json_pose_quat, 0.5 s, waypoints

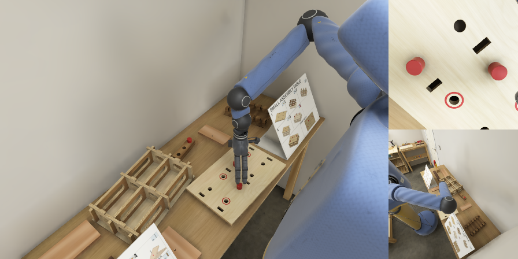R 529 -215 116, -1 -1 -100, -73 68 0, 152, tips 0 -92 176, 15 91 178, -15 90 178. Base. Camera 45 472 1083, 56 -49 -67, -70 -72 -5
{"arm": {"position": [0.529, -0.215, 0.116], "rotation": [0.004, 0.398, -0.918, 0.001], "gripper": 0.152, "thumb": [0.000, -0.092, 0.176], "index": [0.015, 0.091, 0.178], "middle": [-0.015, 0.090, 0.178]}, "base": [0.000, 0.000, 0.000]}

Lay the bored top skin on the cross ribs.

{"arm": {"position": [0.528, -0.211, 0.063], "rotation": [-0.001, 0.393, -0.919, -0.001], "thumb": [0.000, -0.092, 0.177]}}
